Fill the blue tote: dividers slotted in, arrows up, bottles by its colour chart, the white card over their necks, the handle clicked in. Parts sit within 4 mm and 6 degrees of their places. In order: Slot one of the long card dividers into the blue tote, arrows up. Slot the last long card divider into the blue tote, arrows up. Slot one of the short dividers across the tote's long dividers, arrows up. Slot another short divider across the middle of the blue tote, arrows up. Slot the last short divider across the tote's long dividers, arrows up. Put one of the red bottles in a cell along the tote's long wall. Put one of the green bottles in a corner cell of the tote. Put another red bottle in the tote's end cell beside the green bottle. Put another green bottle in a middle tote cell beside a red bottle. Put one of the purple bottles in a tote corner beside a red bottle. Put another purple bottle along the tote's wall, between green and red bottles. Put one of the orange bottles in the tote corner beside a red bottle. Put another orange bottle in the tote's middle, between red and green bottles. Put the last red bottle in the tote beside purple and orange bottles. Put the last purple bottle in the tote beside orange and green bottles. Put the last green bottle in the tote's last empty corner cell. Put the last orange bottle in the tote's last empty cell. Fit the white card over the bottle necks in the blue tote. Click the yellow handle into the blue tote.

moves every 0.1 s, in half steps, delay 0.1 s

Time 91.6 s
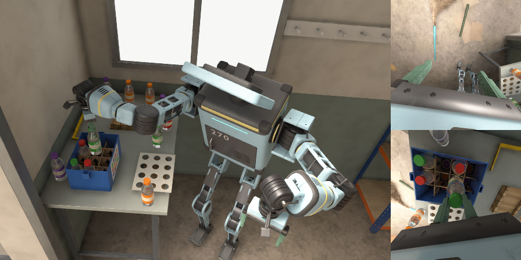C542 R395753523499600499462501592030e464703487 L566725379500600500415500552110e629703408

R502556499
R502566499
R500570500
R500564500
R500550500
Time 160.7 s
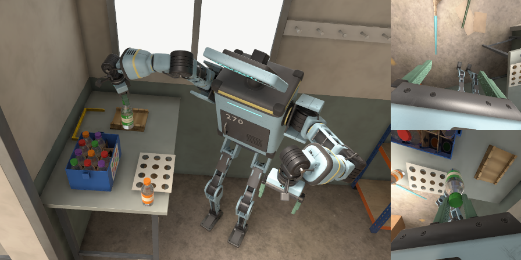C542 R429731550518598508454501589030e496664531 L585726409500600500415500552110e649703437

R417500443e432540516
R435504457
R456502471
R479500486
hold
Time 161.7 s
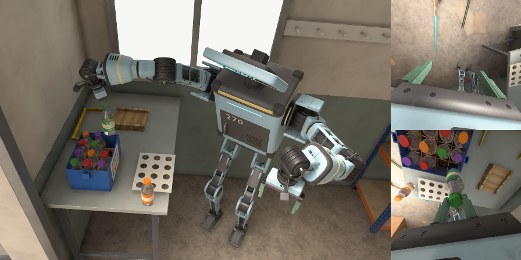C542 R412733538518598508454501589030e479675534 L585725409500600500415500552110e649703437

R500560500
R500562500e493520490
R500558500e493516495
R501550502
R501540502
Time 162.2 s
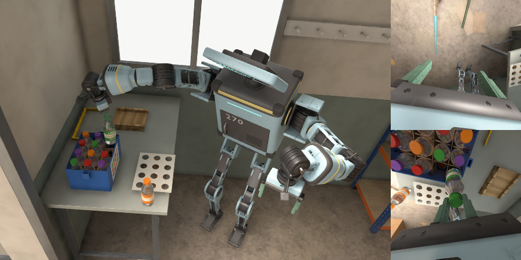C542 R411749538518598508454501589030e478681532 L585725409500600500415500552110e649703437

R502536499
R501542497
R500556500
R501566502
R500572500e487532496
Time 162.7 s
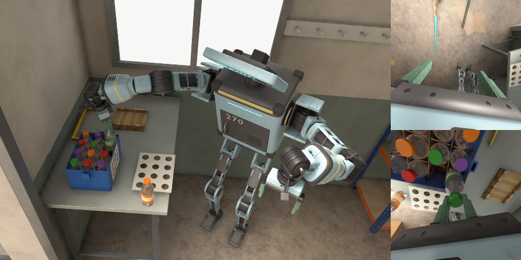C542 R412764538518598508454501589030e476688529 L585726409500600500415500552110e649703437

R500564500
R500548500
R500532500
R500520500
R502508499
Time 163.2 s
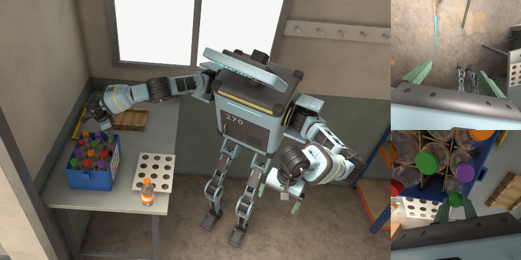C542 R411776538518598508454501589030e474694528 L585725409500600500415500552110e649703437

hold
hold
R500500500
R500502500499500498514
hold
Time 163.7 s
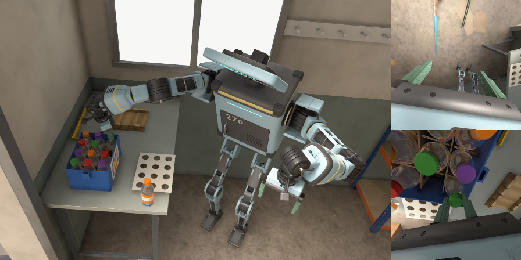C542 R411777538518598508454501589038e473695528 L585726409500600500415500552110e649703437

hold
hold
R500494500
R504472498
R510452488500498500500
R534460456502492499503
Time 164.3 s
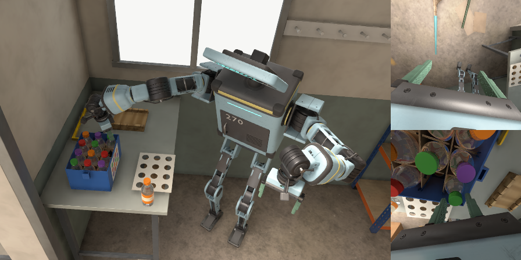C542 R412773537518598508454502589044e475692528 L585726409500600500415500552110e649703437

R559478425504486496505
R572492408506484495500
R575496404504482496500e572520443
R575498404504482494500e571524450
R575498404504482494504e556514465
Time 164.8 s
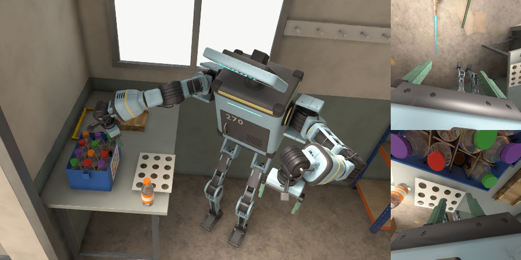C542 R427768518520597513444500583049e490692517 L585726409500600500415500552110e649703437

R575500404504482494500e552508474
R571498410504484494500e547510478
R543500447503490496500e521500492
R513498482e498484505
Re487482509
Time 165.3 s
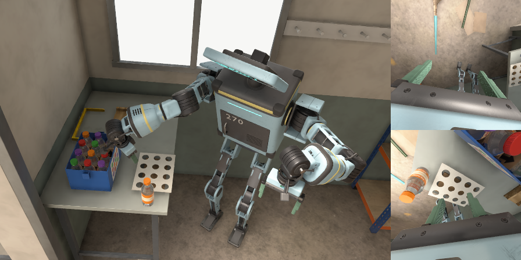C542 R445767494522596520432500573053e502694511 L585725408500600500415500552110e649702437

R514500479501498497503
R547498438503490496500e516506492
R569496411504484496500e516506492
R572498408504482496500e508512494
R563500421504484494500e503524492
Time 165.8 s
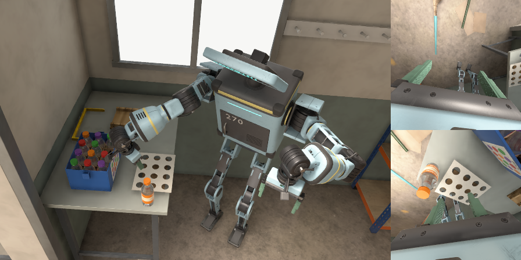C542 R454767483522595523427500568056e504694510 L585725409500600500415500552110e649703437

R546498441502490495500e501526493
R528500466501494497503e499520494
R511498486
hold
hold
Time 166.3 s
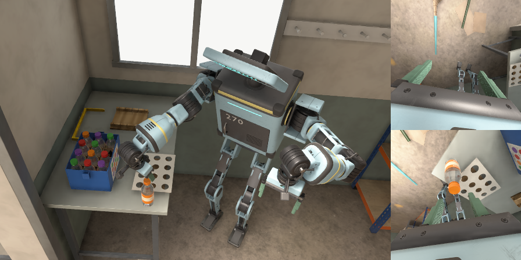C542 R465766469523593527421501561059e505699508 L585725409500600500415500552110e649703437

hold
hold
R500500500
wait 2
R500522500500500500492
R500542500
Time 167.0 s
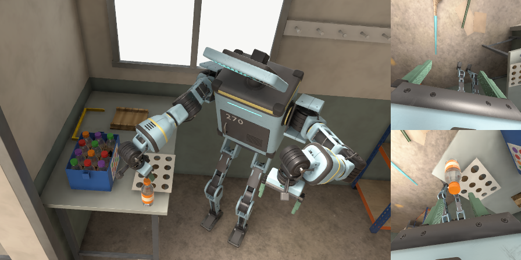C542 R464767469523594527421501562059e504700508 L585725409500600500415500552110e649703437

R500550500
R499540498e502530495
R500524500
R502508499500500500492
hold
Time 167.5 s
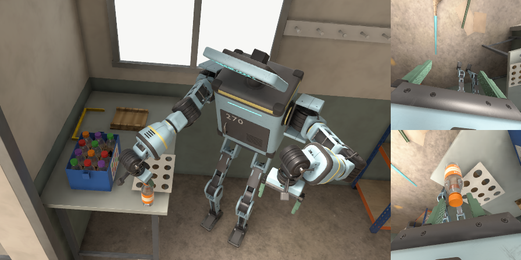C542 R464777469523593527421501562051e504706507 L585725409500600500415500552110e649703438

R500500500500500500492
hold
R500500500500500500492
hold
R500500500500500500492
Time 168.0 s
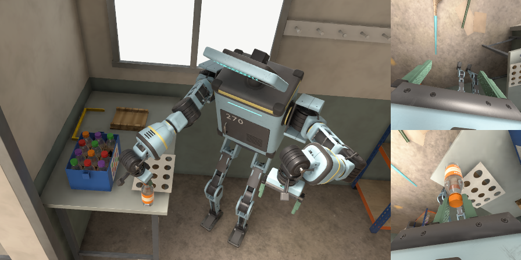C542 R464777469523593527421501562030e504706507 L585726409500600500415500552110e649703437

hold
R500496500
R500472500
R500442500e499460507
R497410504e497442513
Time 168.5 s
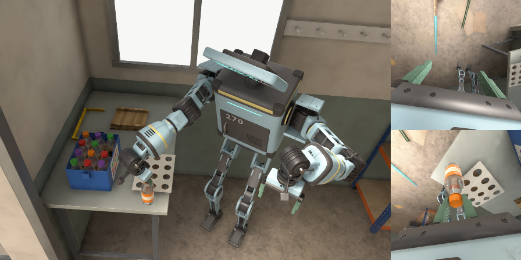C542 R464771469523593527421501562030e504702508 L585725409500600500415500552110e649703437

R492390511
R474386524
R456400542e494466514
R437422561e487474513
R425442574
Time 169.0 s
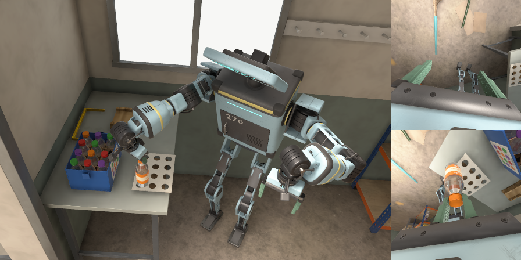C542 R455744479523593527421502561030e503689512 L585726409500600500415500552110e649703437

R417454580
R416464583
R416466583
R416466583e441484543
R418466582e439490547
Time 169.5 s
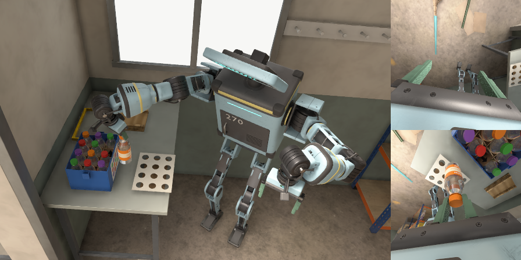C542 R435735499523593527421501561030e493685518 L585726409500600500415500552110e649703437

R418464582e434498551
R420466581e428504557
R425476574
R447496551
R473522527
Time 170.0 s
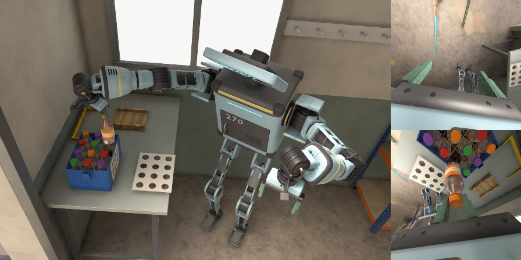C542 R413727521523593527421501562030e473685533 L585725409500600500415500552110e649703437

R491518509
R498504501
hold
hold
R502522499
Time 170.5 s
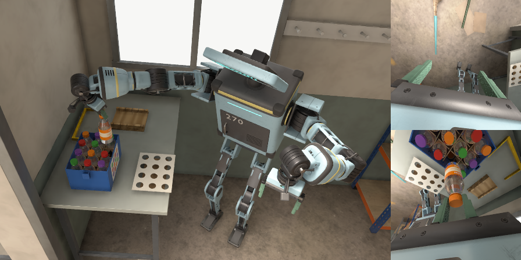C542 R411730523523593528421501561030e471688535 L585725409500600500415500552110e649703437

R501546497
R501562497
R502564499
R502558499
R500548500e502514495
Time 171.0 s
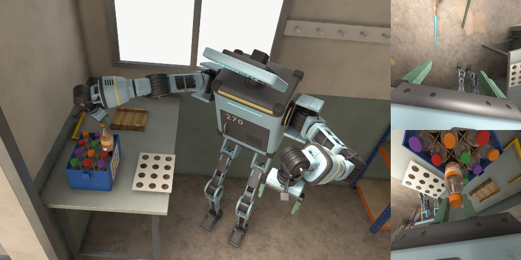C542 R411745523523593528421501561030e472691531 L585726409500600500415500552110e649703437

R500540500
R500536500
R502544499
R500556500
R500566500
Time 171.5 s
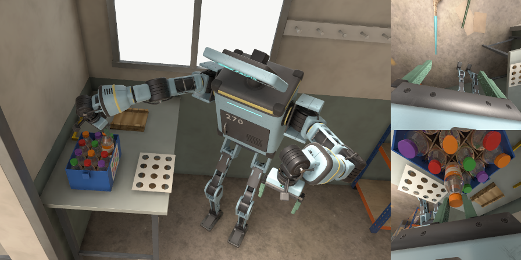C542 R411759522522593528421501561030e472698528 L585725409500600500415500552110e649703437

R500570500
R500562500
R501550502
R503534501
R502520499
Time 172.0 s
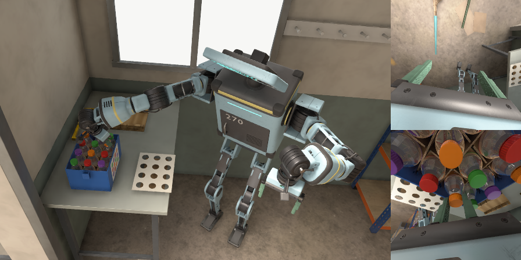C542 R411775523523593528421501562030e471706527 L585726409500600500415500552110e649703437

hold
R500500500
hold
hold
R500500500500500500514
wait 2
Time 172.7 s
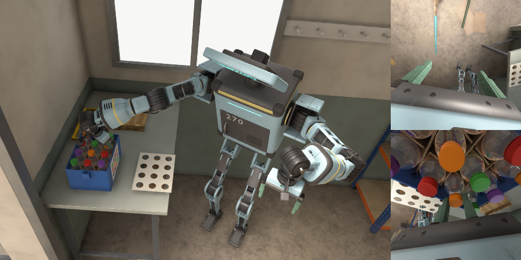C542 R411776522523594527421501561043e471707527 L585726409500600500415500552110e649703437

hold
R500486500
R500460500
R500442500
R500442500
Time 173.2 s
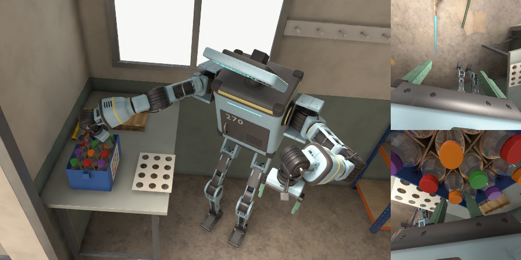C542 R411772522523593527421501562044e472705527 L585726409500600500415500552110e649703437

R500456500
R500480500
hold
hold
B500498504
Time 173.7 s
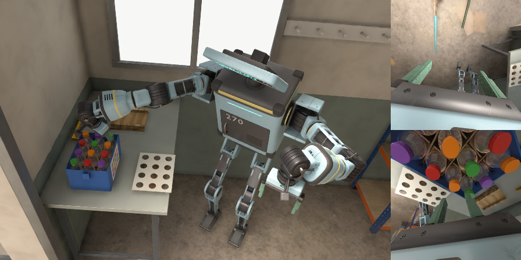C542 R411763522523593527421501561044e472700527 L585726409500600500415500552110e649703437

B500494517
B500488535
B499482550
B499478560
B499477563
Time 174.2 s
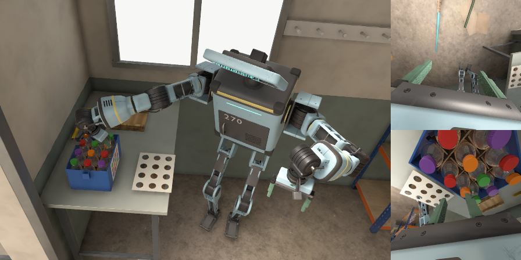C542 R412763505519593530414501552044e472700515 L599726412500600500409500542110e660703451

B500478560
B500481551
B500487537
B499493519
hold
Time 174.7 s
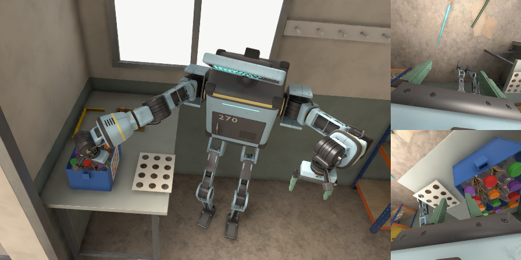C542 R417764478513593533406501535044e474700501 L617725422500600500403500524110e669703468

hold
R500500500
hold
hold
hold
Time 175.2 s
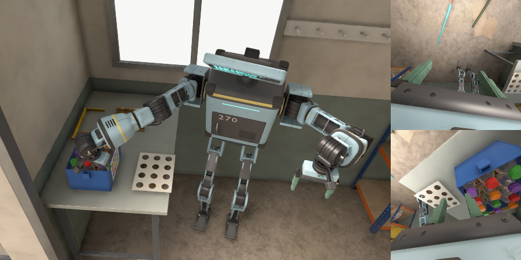C542 R417763478513593533406501534044e474700501 L618726422500600500403500524110e670703469

R502500504497502499503
R512506514492508497500
R524512530483516493507
R533516544475524490500
R539520554470528490505
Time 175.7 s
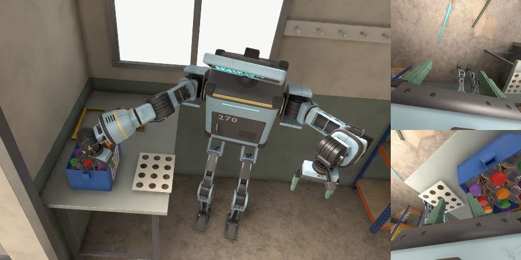C542 R421765482519595523410508542051e478695501 L618726422500600500403500524110e670703469

R544522561467532488500
R547522566463536485506e497428538
R549524570461538486500e478424554
R549524574461538486505e465438558
R550522573461538484500e464468543
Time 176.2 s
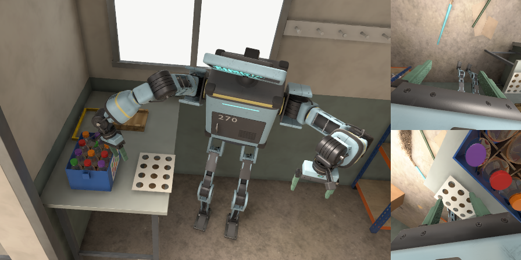C542 R435773502532592476432540562067e477673512 L618726422500600500403500524110e669703469

R548520572461538484505e453488540
R544520570461538484500e437502543
R545520571461538486505e422514553
R544518574460538487500e405522573
R542518575460538487506
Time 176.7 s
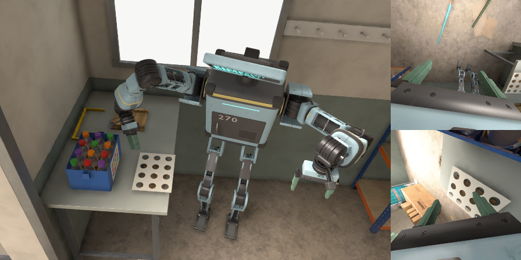C542 R446778520528572437460569561077e463673522 L618725422500600500403500524110e670703469

R540518574461538484500
R540516574461536484504
R540516574461536486500e410604624
R537516573462536488500
R530514563468530489500
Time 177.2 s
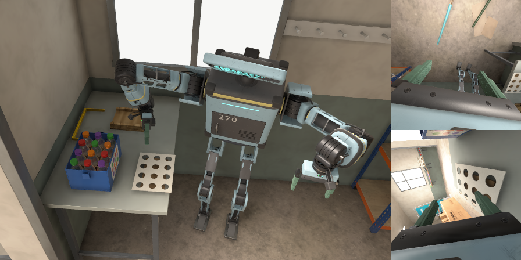C542 R459784542505536407492593536087e431698561 L618726422500600500403500524110e670703469

R522510547478520491500
R514506529487512493500
R506502508495504498503
hold
R499500498500500500500
